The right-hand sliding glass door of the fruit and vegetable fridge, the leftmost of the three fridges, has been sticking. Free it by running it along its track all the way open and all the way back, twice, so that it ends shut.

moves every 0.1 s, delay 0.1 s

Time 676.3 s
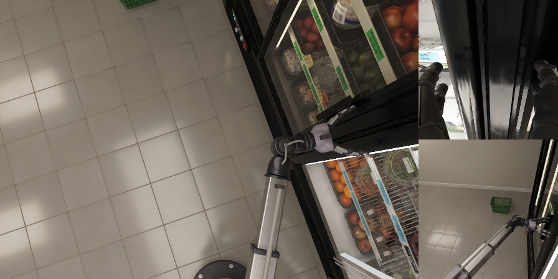C582 R625754290598500521479500598126t518426647i518575647m482575647r482426646e560754252

R500500501
R498500505
R496500511
R495500515
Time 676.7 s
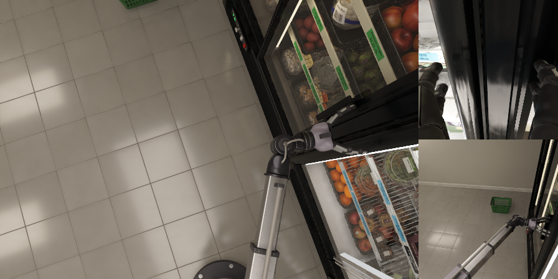C582 R624754292598500521479500598126t518426647i518574647m482574647r482426646e559754255

R495500515
R494500519i500504498
R493501525i500509496m500510496
R493501531500497500500i500515494m500516494
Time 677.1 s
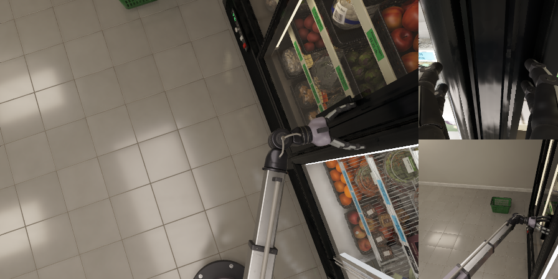C582 R622754296598500521479500598115t518426647i518558652m482557652r482426646e557754260

R494502536500494500500i500523492m500523492
R494502540501492500500i500528490m500529490
R494502540501492500500i500530488m500532488
R494502540501492500500i500529487m500530487
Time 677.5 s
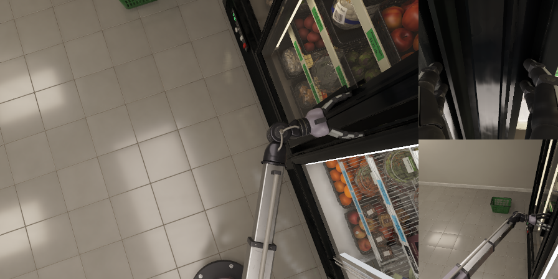C582 R620754307595500530470501595122t518426647i518564650m482564650r482426646e557754265

R494502539501491500500i500527487m500528487
R494502540500489500500i500526487m500527487
R493502541500487500500i500525487m500525487
R492502543500486500500i500524488m500525487
